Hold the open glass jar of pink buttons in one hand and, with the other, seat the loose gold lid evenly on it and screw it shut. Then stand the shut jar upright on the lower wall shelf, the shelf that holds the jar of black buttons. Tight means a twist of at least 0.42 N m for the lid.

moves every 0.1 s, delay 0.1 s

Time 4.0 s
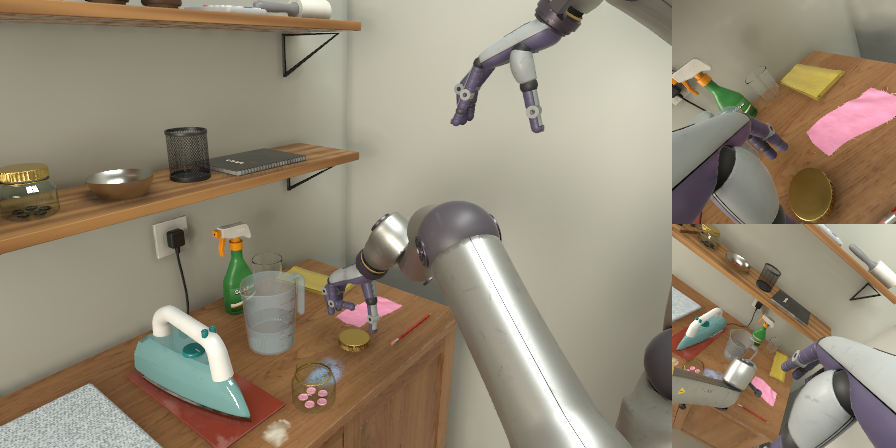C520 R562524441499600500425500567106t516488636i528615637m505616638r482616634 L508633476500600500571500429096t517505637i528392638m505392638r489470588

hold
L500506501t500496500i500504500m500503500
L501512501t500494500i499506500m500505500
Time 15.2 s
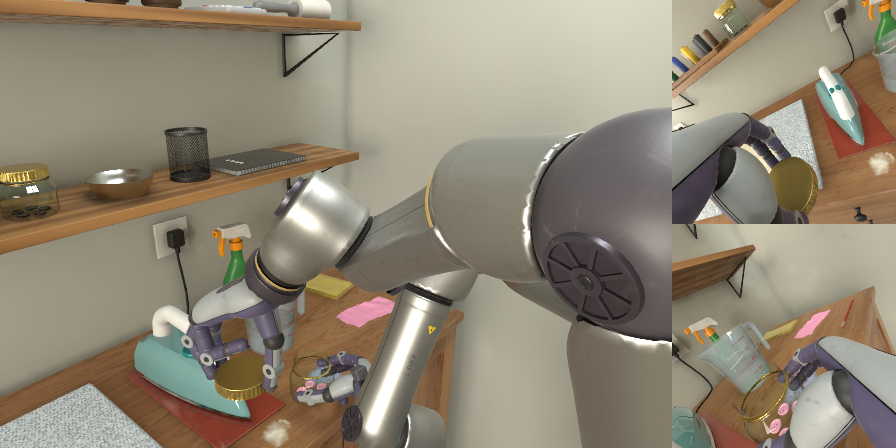C520 R489635427415536538541500591071t517506637i526594638m506594638r489528571 L470591372500600500594500467060t515488637i526412638m505412638r489472570

R496483474500490500500 L507504504500466500500
R495486470500489500500 L508503506499465500500
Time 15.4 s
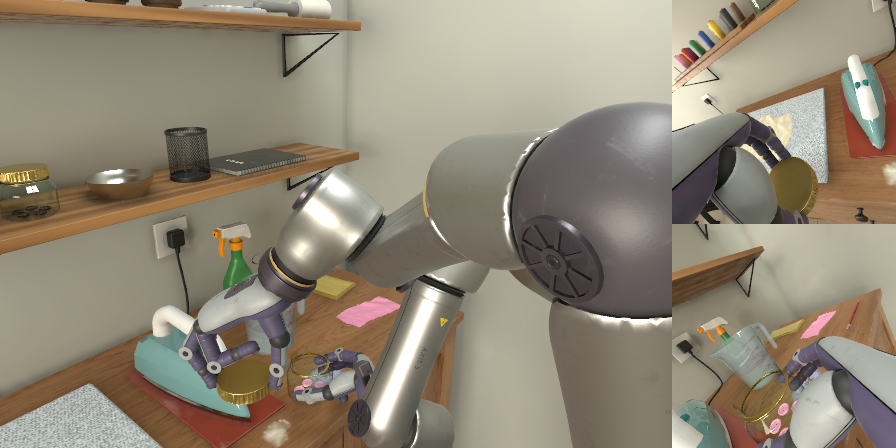C520 R489631422413536533535500594071t517506637i526594638m505594638r489528571 L472592372500600501600500492060t515488637i526412638m505412638r489472571

R495489470500488500500 L507502506499465499500
R495492470500487500500 L507502507499465499500t503467493
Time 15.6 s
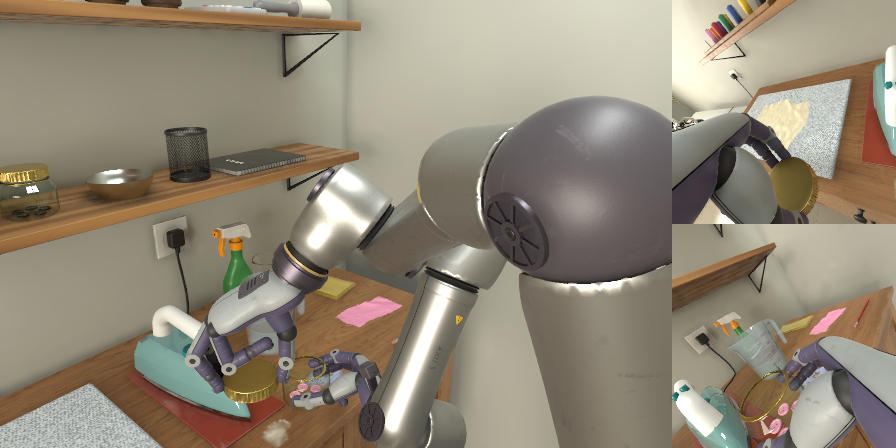C520 R488628415410536526527500596071t517506637i526594638m506594638r489528570 L473593373500600500598500518060t515488637i526412638m505412638r489472571

R495492470500486500500 L507502507499465499500
R495492470500486500500 L507502507499465499500
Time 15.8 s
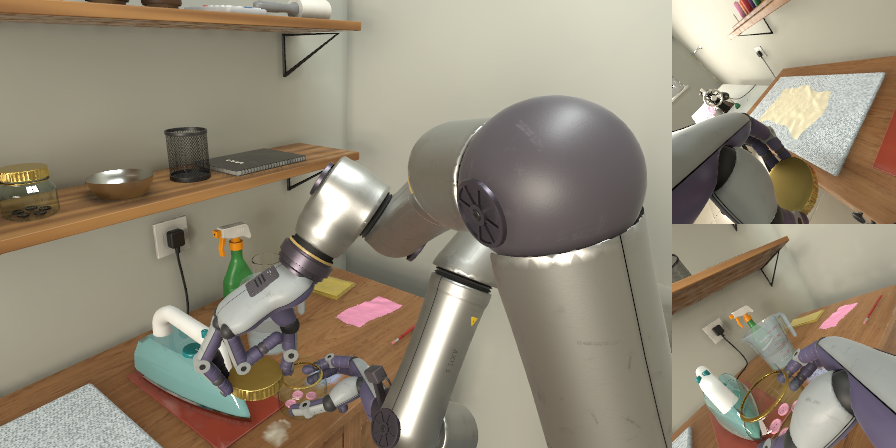C520 R486627408408536516518500598071t517506637i526594638m505594638r489528570 L474593375500600501590500543060t515488637i526412638m505412638r489472571

R496490471500487500500 L506502507499465500500
R495488471499487500500 L507502508499465500500
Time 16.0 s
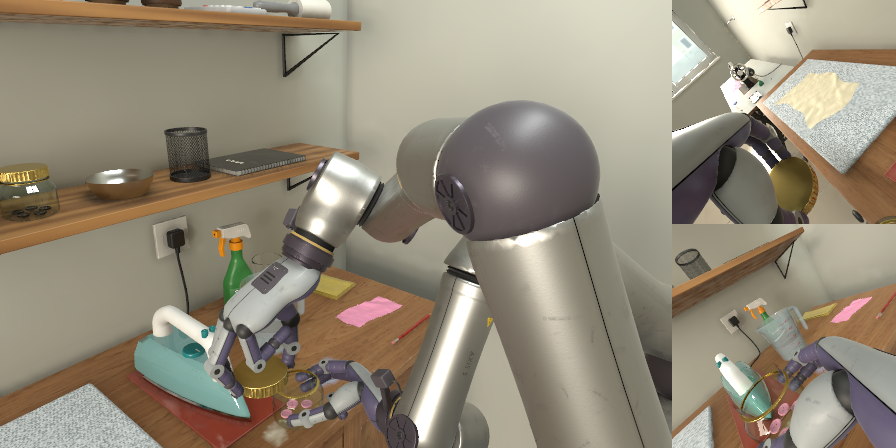C520 R485625401407536507508499600071t517506637i526594638m506594638r489528570 L476593376500600500576500565060t516488637i526412638m506412638r489472571

R495486472499487500500 L507502508500465499500
R495484473500489500500 L507502508500466499500
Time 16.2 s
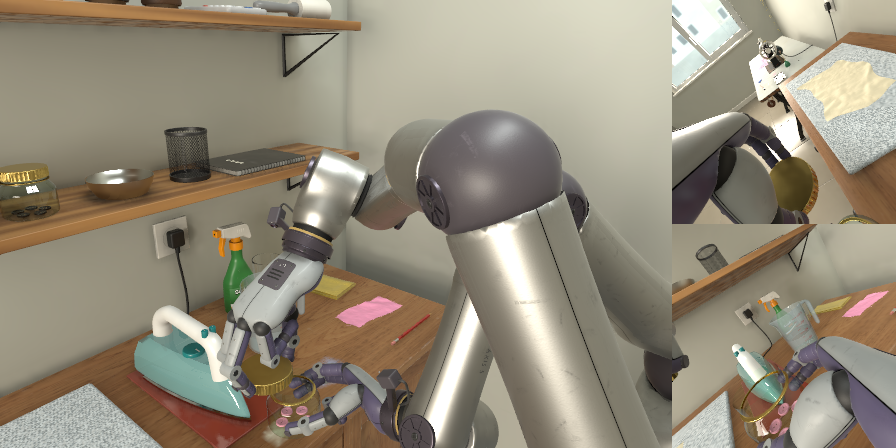C520 R484622395407536498498500600071t517506637i526594638m505594638r489528570 L477593377499600500557500582060t516488636i526412638m505412638r489472571

R496483476500490500500 L507502508499468499500
R497484482500493500500 L507502508499473499500
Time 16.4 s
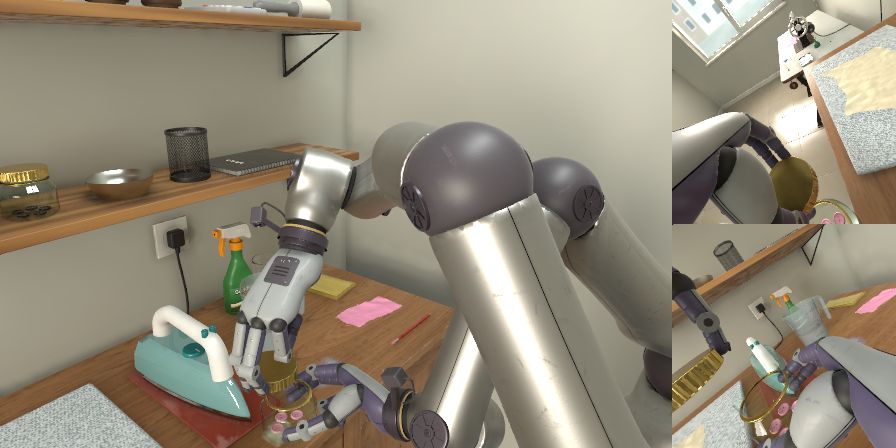C520 R483618388407536491490500599071t517506637i526593638m505594638r489528570 L479594379499600500534500594060t516488636i526412638m506412638r489472571

R498487487500495500500 L506501506500480499500
R498490491 L504501504500487499500
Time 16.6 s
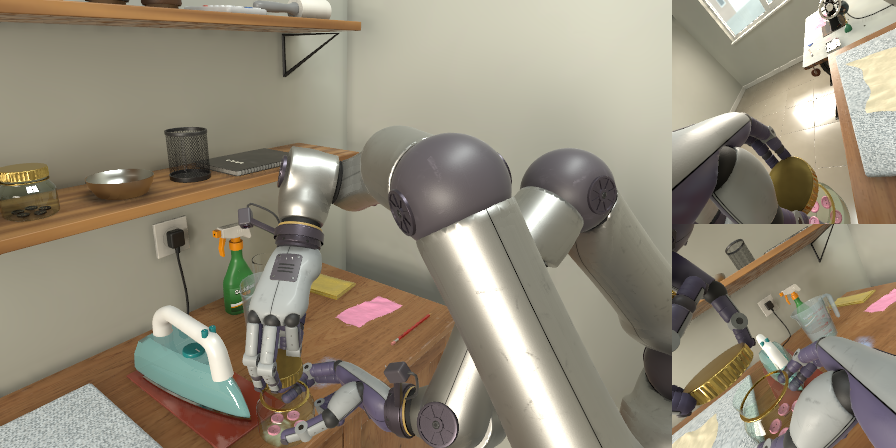C520 R483615385408536486485500599071t517506637i526594638m506594638r489528570 L480594381499600500515500599060t516488636i526412638m505412638r489472571

R499494496500498500500 L502501503500493499500
R500497499
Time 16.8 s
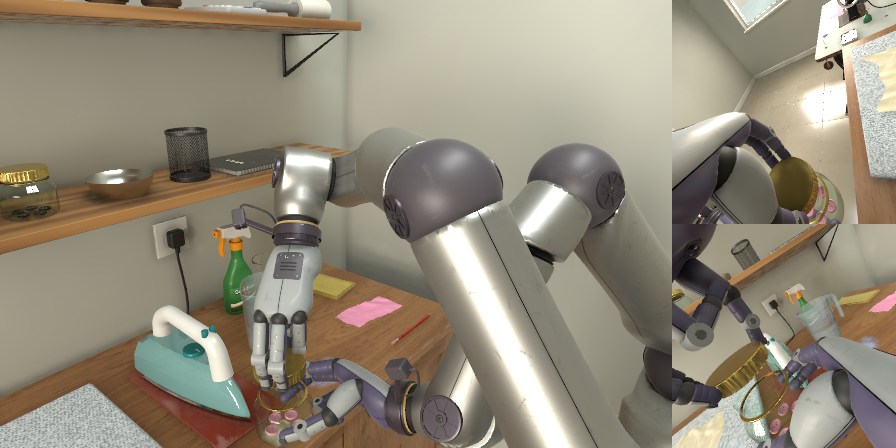C520 R483613383408536485484500599071t517506637i526594638m506594638r489528570 L481594381500600500507500600060t516488636i526412638m505412638r489472571

hold
L500500500500500500500
